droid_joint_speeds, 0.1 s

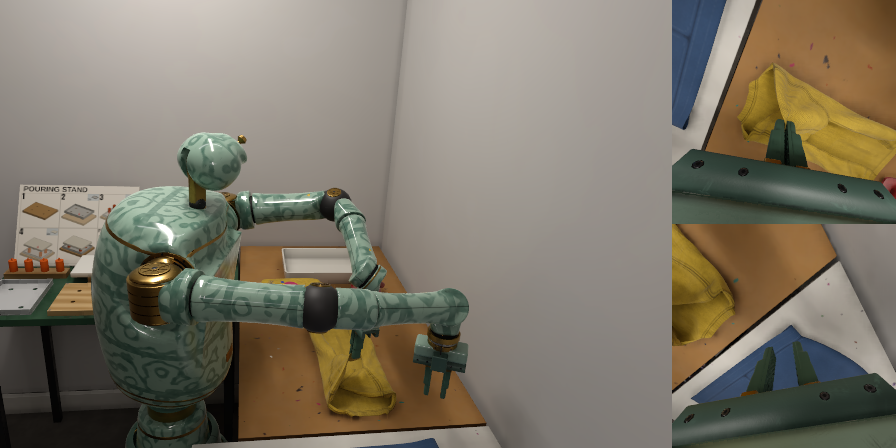R joints 102 7 -109 38 -103 97 -78, 651 -136 142, 0 0 -100, 98 -20 0, 25. L joints 109 9 -111 87 130 -84 126, 470 -2 132, -7 -3 -100, -47 88 1, 2. Torso joints 301. Base. Camera 441 -1140 878, -3 94 -34, 100 6 7

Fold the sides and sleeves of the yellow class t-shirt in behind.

[0.00, 0.01, 0.00, 0.02, 0.00, 0.00, 0.01, 0.77, -0.11, -0.07, -0.05, -0.38, 0.10, -0.09, -0.08, 1.00, 0.000, 0.000, 0.000, 0.00]
